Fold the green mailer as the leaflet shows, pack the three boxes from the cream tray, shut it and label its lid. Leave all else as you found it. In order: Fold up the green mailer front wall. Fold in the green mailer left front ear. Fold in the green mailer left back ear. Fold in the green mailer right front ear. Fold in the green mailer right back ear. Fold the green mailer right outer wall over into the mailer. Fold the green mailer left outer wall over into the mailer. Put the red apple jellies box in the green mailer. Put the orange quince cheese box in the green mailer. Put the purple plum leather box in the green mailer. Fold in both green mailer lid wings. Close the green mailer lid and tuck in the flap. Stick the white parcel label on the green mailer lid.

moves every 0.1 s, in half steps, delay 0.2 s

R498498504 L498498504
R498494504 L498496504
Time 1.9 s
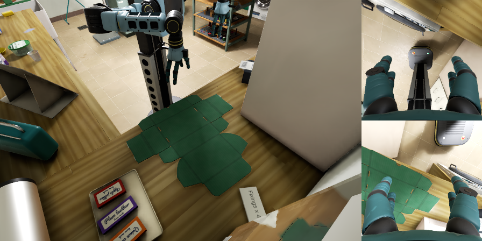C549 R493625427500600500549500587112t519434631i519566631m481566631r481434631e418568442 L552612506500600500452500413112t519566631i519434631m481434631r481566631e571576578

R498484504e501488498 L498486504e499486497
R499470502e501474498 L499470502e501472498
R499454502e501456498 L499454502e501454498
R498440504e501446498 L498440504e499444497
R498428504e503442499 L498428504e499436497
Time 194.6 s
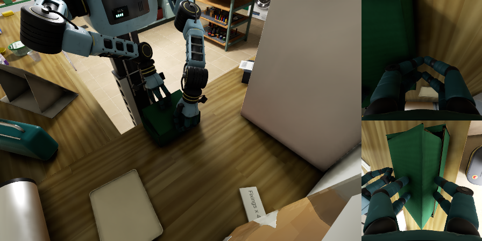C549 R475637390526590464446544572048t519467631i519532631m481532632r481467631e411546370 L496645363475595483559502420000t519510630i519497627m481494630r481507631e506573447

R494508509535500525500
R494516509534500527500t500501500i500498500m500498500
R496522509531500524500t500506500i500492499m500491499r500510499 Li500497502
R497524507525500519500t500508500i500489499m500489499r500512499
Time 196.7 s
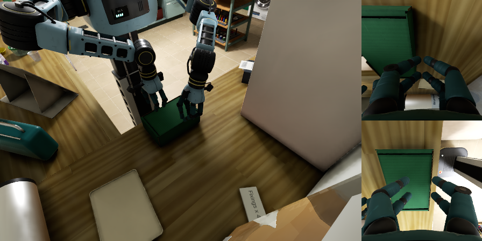C549 R469628381501600500440500580043t519469631i519528631m481528631r481470631e401542368 L502632366474594477560498420007t519513630i519489630m481490630r481511631e522571454

R470468408t500500501i500500501m500500501r500500501 L525484551483502504500t500504500i500495500m500494500r500506500
R481480445t500501500i500502500m500502500 L526484554483502504500
L528486559483502506500t500504500i500496500m500495500r500504500
Rm500502500 L529488561481502505500t500502500m500497500
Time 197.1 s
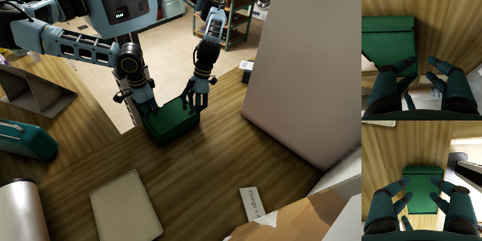C549 R464622364501600501440500580038t519471631i519525631m481525631r481473631e392540368 L507629373471590468559491420021t519519631i519482631m481482631r481518631e534573465

L522490552485500505500
L512494533
L505496515i500500501m500501500
hold
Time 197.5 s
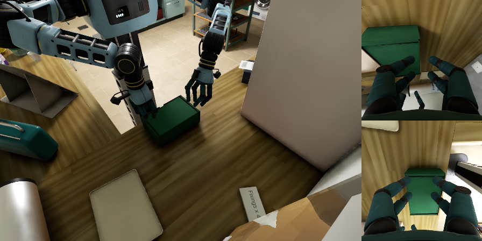C549 R463621362500600500440500580039t519472631i519528631m481528631r481472631e391540368 L511627381469586460559485421026t519521631i519479631m481479631r481521631e542575479

Li500501500
hold
hold
hold
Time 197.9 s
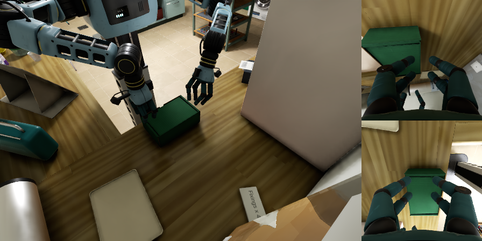C549 R463622362500600500440500580039t519472631i519528631m481528631r481472631e391540368 L511627383469586459560485421026t519521631i519479631m481480631r481521631e543575481

R500498504 L498498504
R500498504 L498498504
hold
hold
hold
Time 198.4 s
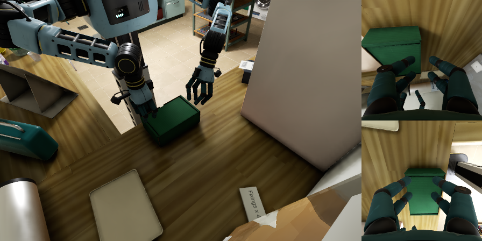C549 R463621362500600500440500580039t519472631i519528631m481528631r481472631e391540368 L511627383468586460560485421025t519521631i519480631m481480631r481521631e543575481

L494500504497502503500
L487500506488504508500
L479500509478508517500e505516530
L474496511463508526500e509522551
L472488517450506532500e510528571
L483478521438498535500e509534590
